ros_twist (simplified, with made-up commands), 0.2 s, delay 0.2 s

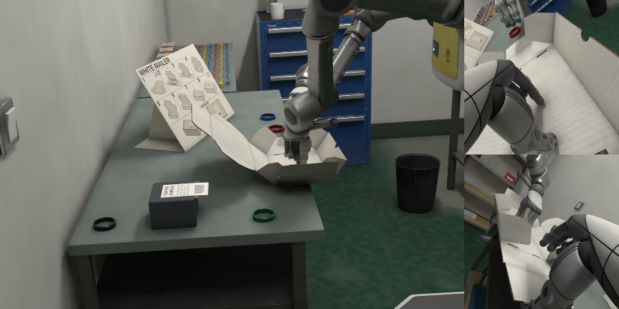R 495 -259 928, 19 52 -83, 28 79 55, 96, tips 10 -5 134, 25 107 136, 7 107 135, -11 108 131. L 525 43 899, 0 0 -100, -9 100 0, 30, tips 13 -18 134, 17 -82 136, 7 -47 80, -11 -44 71. Base. Camera 686 1708 1580, 2 -94 -35, -100 1 -6

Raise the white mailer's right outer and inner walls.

right_twist: {linear: {x: -0.004, y: 0.091, z: -0.036}, angular: {x: 0.03, y: 0.00, z: 0.02}}
right_gripper: {position: 0.097}
right_thumb: {thumb_x: 0.000, thumb_y: 0.000, thumb_z: 0.000}
right_index: {index_x: 0.000, index_y: 0.000, index_z: 0.000}
right_middle: {middle_x: 0.000, middle_y: 0.000, middle_z: 0.000}
right_ring: {ring_x: 0.000, ring_y: 0.000, ring_z: 0.000}
left_twist: {linear: {x: 0.000, y: 0.000, z: 0.000}, angular: {x: 0.00, y: 0.00, z: 0.00}}
left_gripper: {position: 0.035}
left_thumb: {thumb_x: 0.000, thumb_y: 0.000, thumb_z: 0.000}
left_index: {index_x: 0.000, index_y: -0.005, index_z: 0.003}
left_middle: {middle_x: 0.000, middle_y: 0.000, middle_z: 0.000}
left_ring: {ring_x: 0.000, ring_y: 0.000, ring_z: 0.000}
cmd_vel: {linear: {x: 0.000, y: 0.000}, angular: {z: 0.00}}
